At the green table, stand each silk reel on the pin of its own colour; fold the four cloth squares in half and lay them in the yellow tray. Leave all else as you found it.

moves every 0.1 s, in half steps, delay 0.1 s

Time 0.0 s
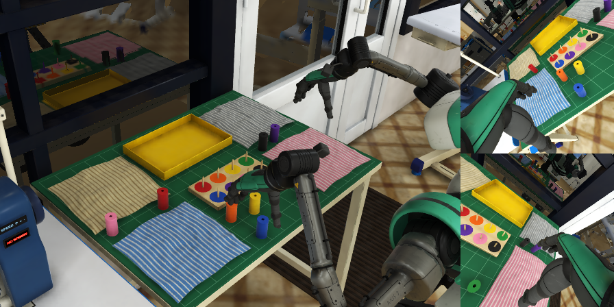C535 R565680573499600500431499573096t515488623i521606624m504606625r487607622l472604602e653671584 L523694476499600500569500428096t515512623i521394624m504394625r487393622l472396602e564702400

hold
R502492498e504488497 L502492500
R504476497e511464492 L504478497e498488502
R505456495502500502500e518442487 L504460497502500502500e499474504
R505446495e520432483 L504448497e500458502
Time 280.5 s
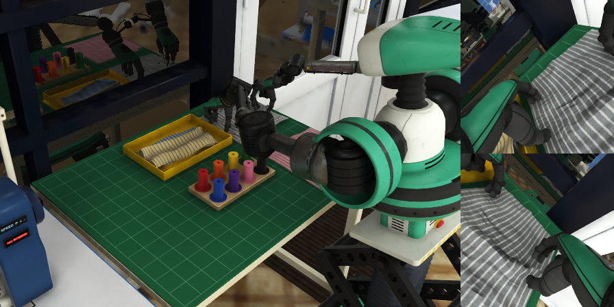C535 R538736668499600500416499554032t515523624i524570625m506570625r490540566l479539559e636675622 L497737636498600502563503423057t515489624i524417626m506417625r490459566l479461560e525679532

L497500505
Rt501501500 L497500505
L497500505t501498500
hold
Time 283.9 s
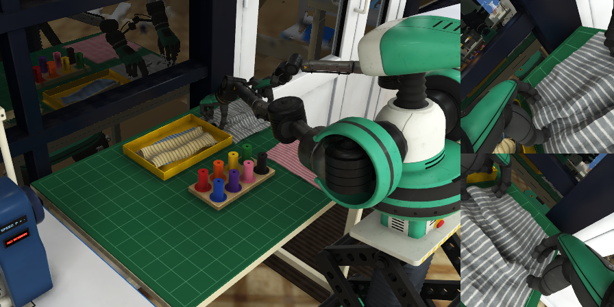C535 R536736669499600500416499553030t515525624i524570625m506568625r490540566l479539559e634676622 L494737640498600502563503423054t515488624i524419626m506418625r490459566l479461560e544675543

Ri500498500m500499500 L505502491t500495500i500505500m500505500e434518463
R498500500t501508498i499496499m500497499r500500499l500500499 L506502489i500504500m500505500
Rt501510498i499495499m500496499r500500497l501500497 L507502491t500497500m500504500
R498500502t500500501i500498500m500499500r500500501l500500501 L505502491
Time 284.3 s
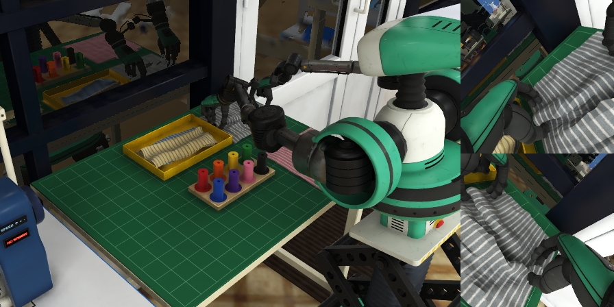C535 R536736669499600500416499554019t515531624i523565625m506564625r490540565l478539559e633676622 L495737639497600503563504423039t516480624i524426626m506425625r490459566l479461560e532678537

Rt499500500m500499500r500500501l500500501 L505502493t500495499i500504499m500504499r500500498l500500498
Rt500503499i500498500m500498500r500501499l500500499 L505502493t500494499i500505499m500505499r500500497l501500497
R498500500t500496500i500501500m500502500r500500501l501500501 L505500493
Ri500501500 L505500493t500498500r500500497l501500497
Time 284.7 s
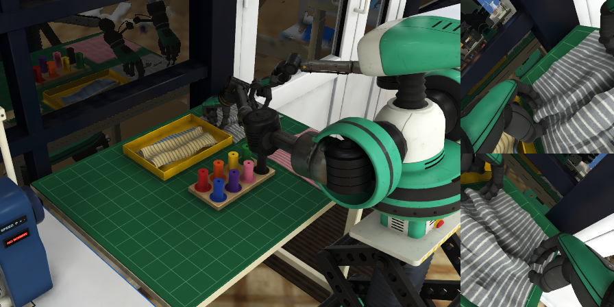C535 R536736669499600500416499554014t515534623i523563625m506562625r490540564l478539558e633676621 L496737637497600503564504423028t516474623i524431625m506430625r490459563l479461557e528679534

Rt500496501 Lt500500501i500501500r500500497
Lt500502501
Rt500498500 Lr500499499l500499499
Rt500498500 Lr500499501l500499500
Rt500502500i500498500m500498500 Lt499501500i500501500m500501500l500500501
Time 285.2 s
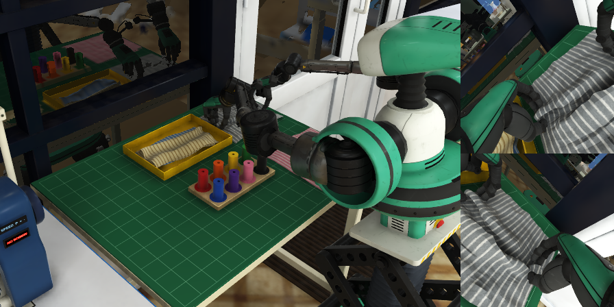C535 R535736669499600500416499554020t515529624i524565625m506565625r490540566l479539560e632676621 L496737637498600503564504423025t516472623i524432625m506431624r490459560l479460555e527679533

Rt500503500i500496500m500496500 L502500498t500497500i500503500m500503500r499500500
R498500500t500504500i500496500 L503500495t500496500i500504500r499499498l500499498
Rt500504500i500496500m500496500 L503500495m500503500r500500497l500499498
Rt500504500i500497500 L503500495t500496499i499503499m500503499r500499497l500499498
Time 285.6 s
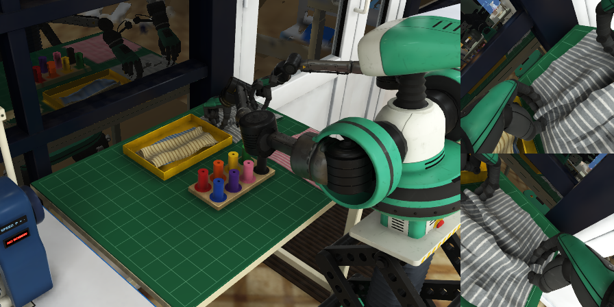C535 R535736669499600500416499554015t515531624i524561625m506561625r490540566l479539560e632676621 L497737636498600503564504423019t516469623i524435625m506434624r490459560l479460554e526679532

R498500502t500502500i500499500m500499500 Lt500496499i499503499m500504499r500499497l500499498
R496500503t500507498i499497499m500497499r500501498l500500498 L502500498i500503500
Rt501509498i499496499m500496499r500500497 L504500497m500502500r500499498l500499498
R498500500t501508498r500500497l501500497 L503500495i500502500
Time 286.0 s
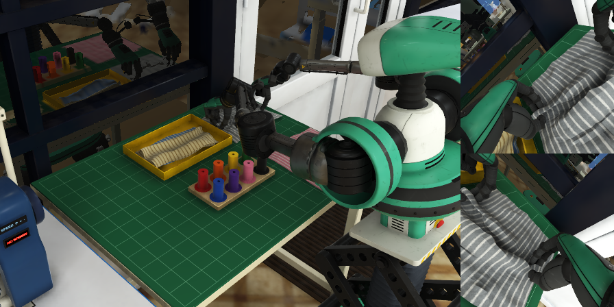C535 R535736670499600500416499553008t515535624i523558625m506558624r490540565l479539559e631676621 L497737635497600503563504423012t516465622i523438624m506437624r490458557l478458552e525680531

Ri500497499r500500497 Lt500498500i500502500m500502500
Rt500504499m500499500r500500497l501501497 Li500503500
Rt500503499r500500497 Lt500498500m500502500
Rt500502499i500499500r500500497l500500498 Lt500498500i500503500m500502500
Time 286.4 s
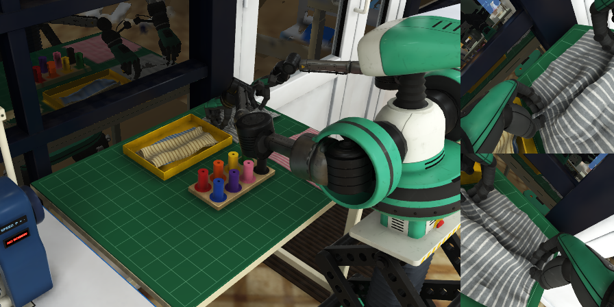C535 R534736670499600500416499553001t515539623i523555624m506555624r490540561l479540555e631676621 L498737635497600503564504423008t516463622i523440625m506440624r490457556l478458551e524680531

Rt500501500r500501498l500500498
Rt500499501i500500501m500501501l500501499 Lt499500500l501500501
Rt500498501r500501500l500501500 Lt499501501m500500501r500500502l501501502
Rr500501502l500500502 Lt500502501r500501503
Ri500499500r500500502 Lt500502501r500501503l500501503
Rr500500502l500499502 Lr500501503l500501503
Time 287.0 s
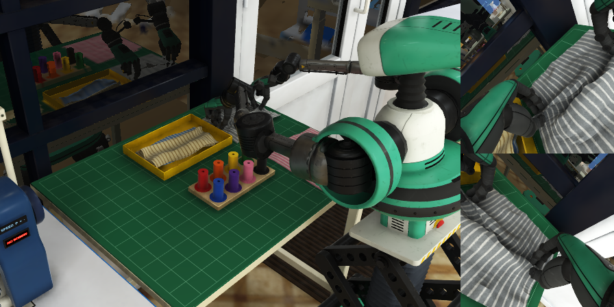C535 R534736670499600500416499554003t515538624i523556625m506556625r490541560l479541554e631676621 L498737635498600503564504423007t515463623i524442625m506441624r490458558l479459552e524680531

Rr500500502l501499502 Lr500501503
Rt500503499i500498499m500498499 Lt500498500i500502500m500502500
Rt500506498i499496498m500496498r500500498l500501498 L502500498t500495499i500503499m500503499r500500499l501500499
Rl500500498 Lm500503499r500500497l501499498
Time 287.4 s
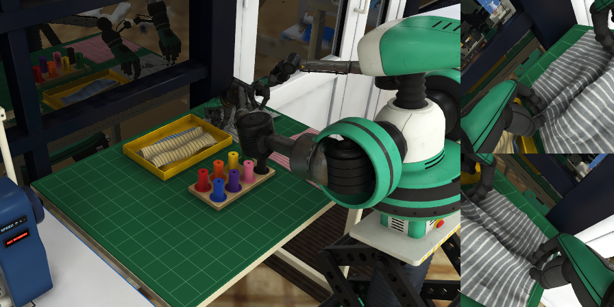C535 R534736670499600500416499554002t515538623i523555625m506556625r490541563l479539557e631676621 L498737635498600503563504423006t515463623i524443625m506441625r490459561l478460555e524680531

Rl500500498 Lt500496498i499503499m500503499
Rm500499500r500500497l500501498 L500498498t500497499r500499497l500500498
Rl501501498 Ll500500498
Rr499501497l500501498
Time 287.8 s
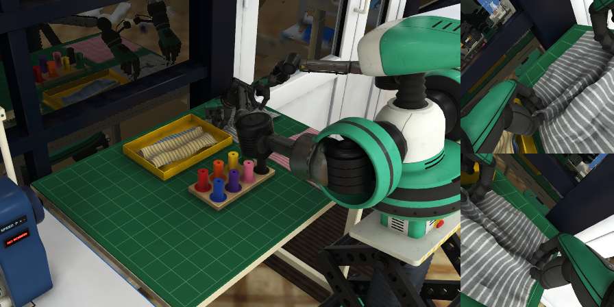C535 R534736670499600500416499554000t515539623i523554624m506554624r490541559l478541554e631676621 L498737635498600503563504423000t515460622i523445624m506445624r490458558l479459553e523680530

Rl500501498 L502500498r499499498l500499499
Li500502500l500499499
Rr500501499
Lm500501500
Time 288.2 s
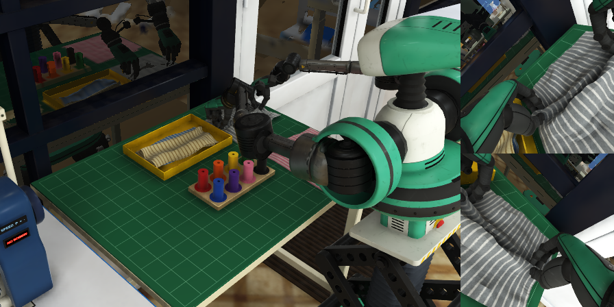C535 R534736670499600500416499554000t515539623i523554624m506554624r490542557l478542552e631676621 L498737634498600503563504423000t515459622i523445624m506445624r490457556l478458551e523680530

Rr500501499 Lt501497499i500503499
hold
Rt501511496i499495498m500496498 Lt501491497i499505498m499504498r500500501
Rt502517493i499492497m499493496 Lt502485494i498508497m499507497
Rt502518493
Lt502485494r500499499
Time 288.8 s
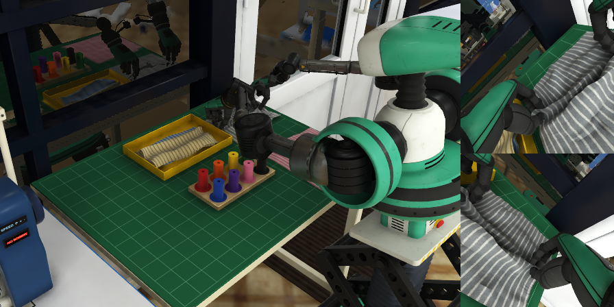C535 R534736670499600500416499554000t515540623i524554624m506553623r490543556l478542551e631676621 L498737634498600503564504423000t516458622i523446625m506447623r490457557l478458551e523680530

Li498509497m500506497
Ri498491497
Rm500493497 Lt502485494
R500498500 L500498500
R500494500t502518493 L500494500i499510496m500507497
R500490500 L500488500
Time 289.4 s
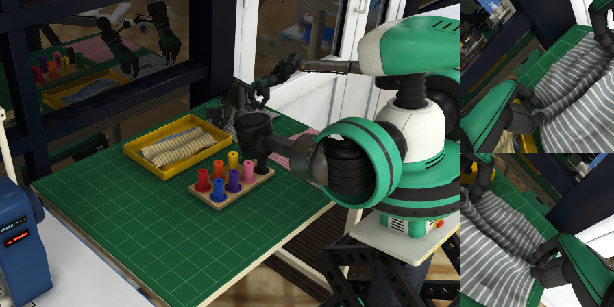C535 R534736670499600500416499554000t515540623i524553625m506553624r490543556l478542551e631676621 L498737634498600503564504423000t515458623i523446625m506447623r490457556l478458551e523680530

R502486500 L502484498t502484493
R502482498502500502500i497491496m500492496 L502482498
R502478498 L502480498502500502500
R502478498m499492496 L502480498
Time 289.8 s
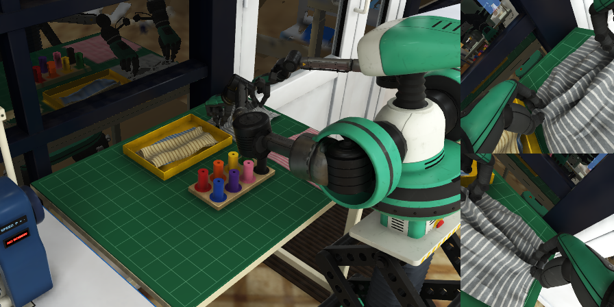C535 R535733670498600501416498554000t515541623i523553625m507554624r490543556l478542551e633674622 L499733634497600503563504423000t516458623i525447625m507447624r490457556l478458551e521679529

R502480498500500502500 L502480498
R502480498 L502480498500500502500
R502480498502500502500 L502478500
R500480498 L502480498
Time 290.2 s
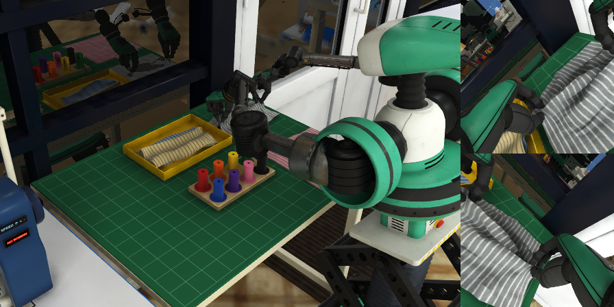C535 R535729669497600502416497554000t514541623i523553625m506553624r490543556l478542551e634673622 L499729634496600504563506423000t516458623i525447625m507447624r490457556l478458551e520678528

R500482500 L502482498502500500500e491486495
R502484500 L500484498
R502488498 L500488500
L502494500
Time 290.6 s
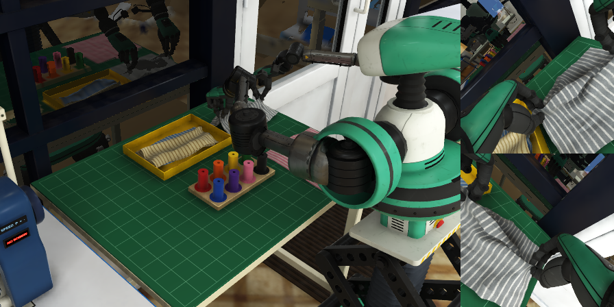C535 R535725669497600503416496553000t514541623i523553625m506553624r490543556l478542551e635671623 L499726634496600505564506423000t516458623i525447625m507447624r490457556l478458551e519675527

L502496500500500502500
R500498500
R500498500
hold
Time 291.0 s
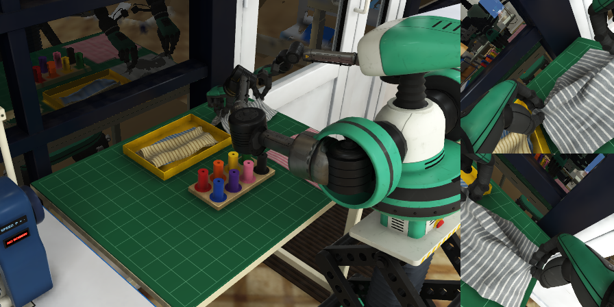C535 R535725669497600502416496554000t514541623i523553625m506553624r490543556l478542551e635671623 L499725634495600505564507423000t516458623i525447625m507447624r490457556l478458551e519675527

hold
L500500500
L500504500500500498500
L500508500
L498512502
L496516503498500500500
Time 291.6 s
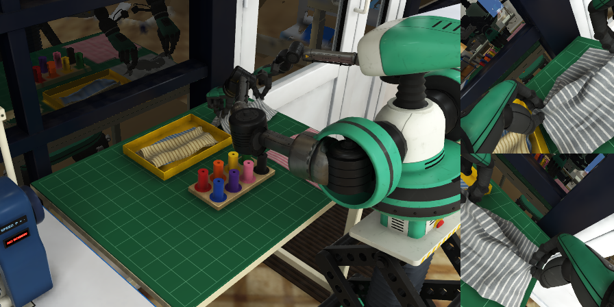C535 R535725669497600502416496554000t514541623i523553625m506553624r490543556l478542551e635671623 L499727634496600505564506423000t516458623i525447625m507447624r490457556l478458551e519675527

L496520503498500498500
R502500500500500502500 L496520503
L499520504
L496522503498500500500
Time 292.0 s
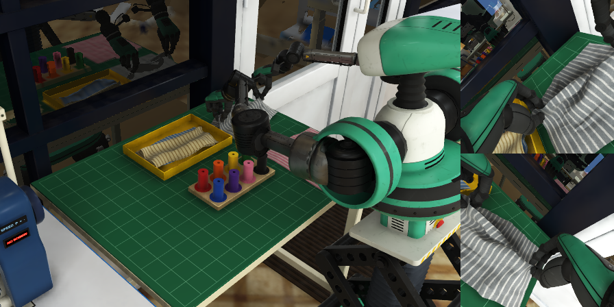C535 R535725669496600503416496554000t514541623i523553625m506553624r490543556l478542551e635671623 L498731635497600503564505423000t516458623i525447625m507447624r490457556l478458551e521677529

L498520502498500498500
L498516502
L498512500
L500510500498500500500
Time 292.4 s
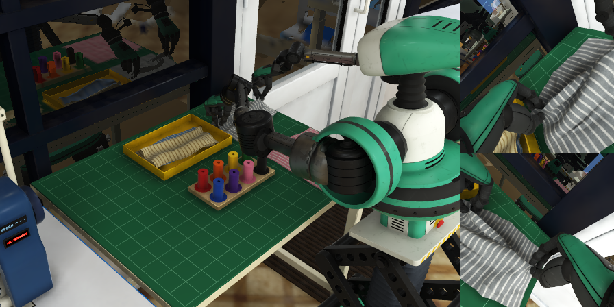C535 R535725669496600503416495554000t514541623i523553625m506553624r490543556l478542551e636671623 L498735635498600502564503423000t516458623i525447625m507447624r490457556l478458551e523678531

hold
hold
hold
hold
L500496498t501484494
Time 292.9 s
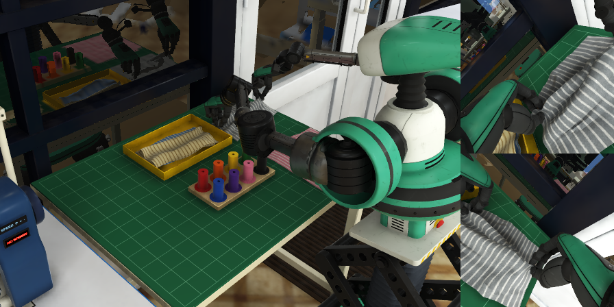C535 R535725669496600503416495554000t514541623i523553625m506553624r490543556l478542551e636671623 L498736635498600501564503423000t516458623i525447625m507447624r490457556l478458551e524679531

L502494498t501492497i498503499m499501499r500501502l500501501
L502494498t500508501i499491501m500490501r500501504l501501503
L503494495t499519501i500483500m500483501r500504507l501503506
L505494493t499521502i500483500m500482501r500502507l501502507
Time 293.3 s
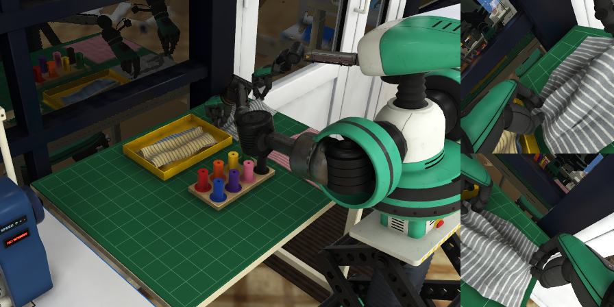C535 R535725669496600503416495554000t514541623i523553625m506553624r490543556l478542551e636671623 L498735635498600501564503423004t516461623i524442625m506442624r490458559l478459553e524679531

L505498493t499513501i500490500m500490501r500501505
L505500493r500499503
L507500493r500500502l500500501
L507500493r500500501
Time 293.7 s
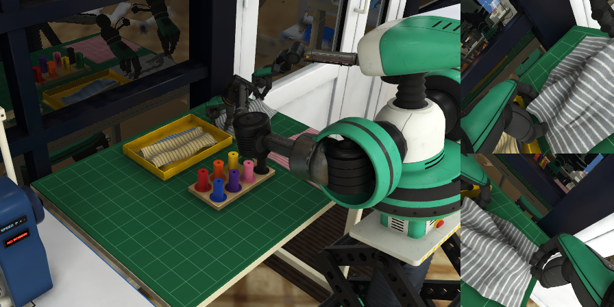C535 R535725669496600503416495554000t514541623i523553625m506553624r490543556l478542551e636671623 L499735633498600502564503423035t515478624i524428625m506428625r490460566l479461559e521679529

L505500493m500501500
L503502493
L503504495
L502504498
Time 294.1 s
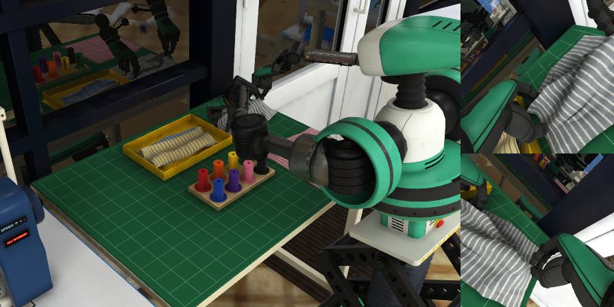C535 R535725669496600503416495554000t514541623i523553625m506553624r490543556l478542551e636671623 L500735632498600502564503423034t515478624i524428625m506429625r490460566l479461559e520679527

L502504498
hold
L500502500
L500500500
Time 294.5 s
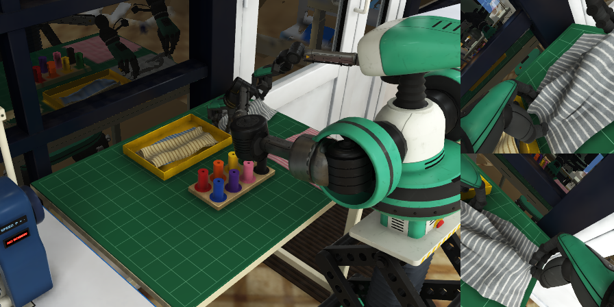C535 R535725669496600503416495554000t514541623i523553625m506553624r490543556l478542551e636671623 L500736632498600501564503423034t515478624i524428625m506429625r490460566l479461559e520680527

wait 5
L500498500
hold
hold
L502498502t500499500m500501500
L503500506t501495499i500502499m500503499r500500499l500500499
L503500508t501491498i499504499m500505498r500500497l501500497
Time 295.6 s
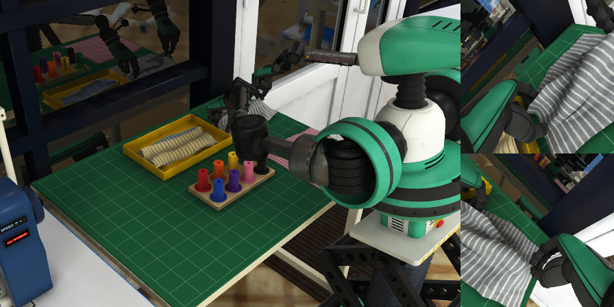C535 R535725669496600503416495554000t514541623i523553625m506553624r490543556l478542551e636671623 L500736632498600501564503423034t515478624i524428625m506429625r490460566l479461559e520680527

R500498500 L505502507m500504499
L503502506i500503500r500500497l501499497
L501502504t500497500i500502500m500501500r500500497l501499497
Li500502500m500501500
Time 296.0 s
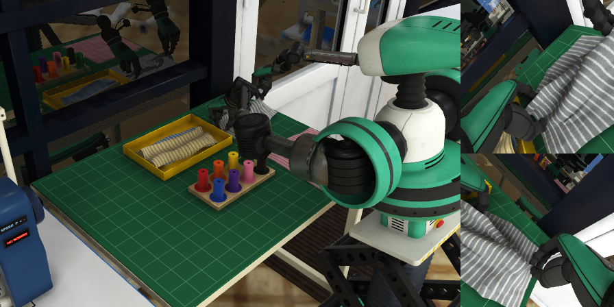C535 R535725669496600503416495554000t514541623i523553625m506553624r490543556l478542551e636671623 L501737634498600501564503423021t516470622i523432624m506434624r490460563l479461556e522680529

L502500500t500498500i500502500m500502500r500500497l500500498
Lt500498500i500502500m500502500l500500498
L500500500t500499500r500499497
Lt499501500l500499499
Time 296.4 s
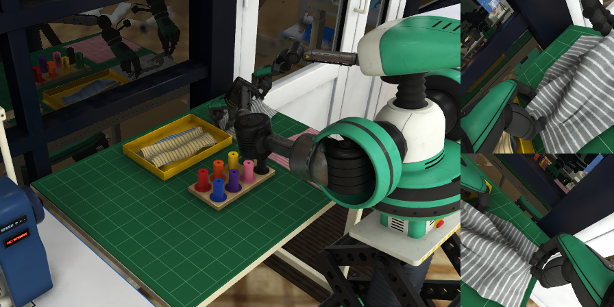C535 R535725669496600503416495554000t514541623i523553625m506553624r490543556l478542551e636671623 L501737634498600501564503423016t516467623i523435624m506436624r490460559l479460553e523680530

Lt499502501r500498500l500499500
Lt499503501i500499501m500500501r500499502l500500502
Lr500500503
Lr500501503l500501503
